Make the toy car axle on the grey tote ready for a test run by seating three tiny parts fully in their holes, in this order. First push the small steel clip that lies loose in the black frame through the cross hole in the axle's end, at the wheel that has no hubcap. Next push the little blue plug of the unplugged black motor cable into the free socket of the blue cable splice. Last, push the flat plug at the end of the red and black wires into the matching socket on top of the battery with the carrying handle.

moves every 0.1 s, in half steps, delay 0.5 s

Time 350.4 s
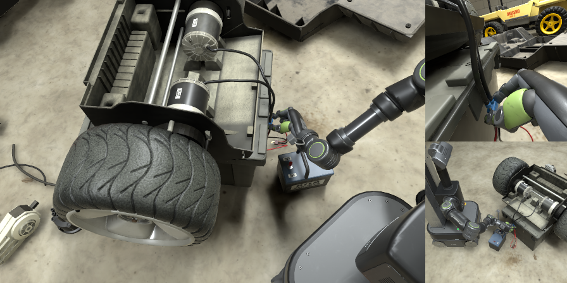C562 R528725382424557530531492595009t514531614i521561612m507551561r488548555l474545551e614658363

hold
R500496500
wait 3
R500498500
R500496500
hold
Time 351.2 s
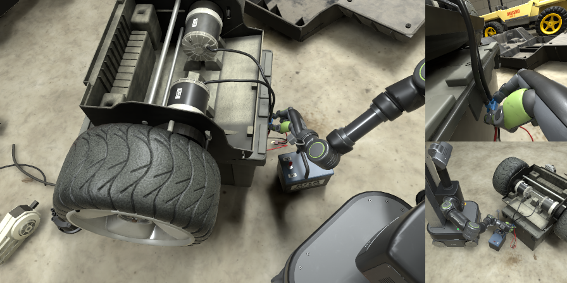C562 R528724382424557530531492595009t515531614i521561612m507551561r488548555l474545551e614657363

hold
R500498500
hold
hold
hold
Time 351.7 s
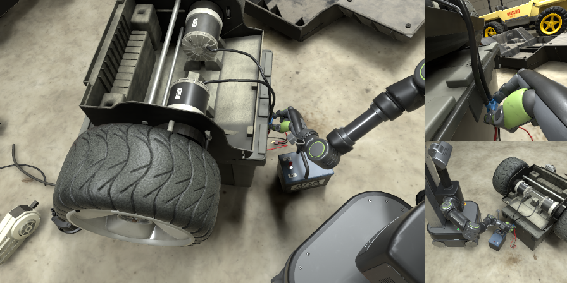C562 R528724382424557530531492595009t515531614i521561612m507551561r488548555l474545551e614657363

R498498501
R496498502
hold
hold
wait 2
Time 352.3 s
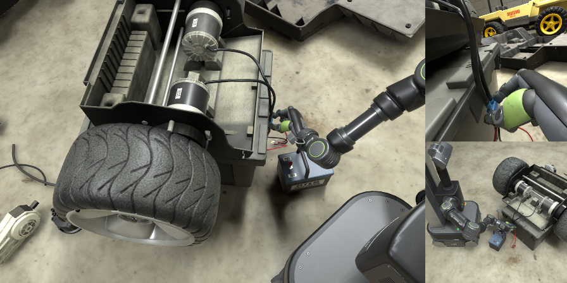C562 R528724382424557530531492595009t515531614i521562612m507551561r488548555l474545551e614657363

R503498501
R505498502t508527490
hold
hold
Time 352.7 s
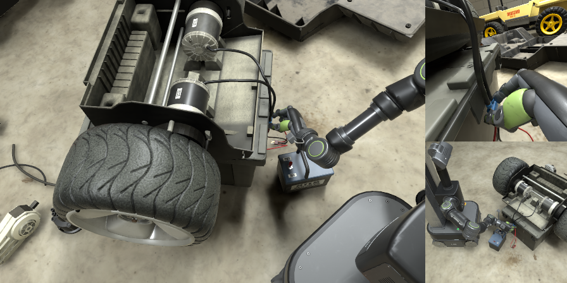C562 R528724383424557530531492595009t515531614i521562612m507551561r488548555l474545551e614657363

hold
hold
R500506500
R503512501t504527490
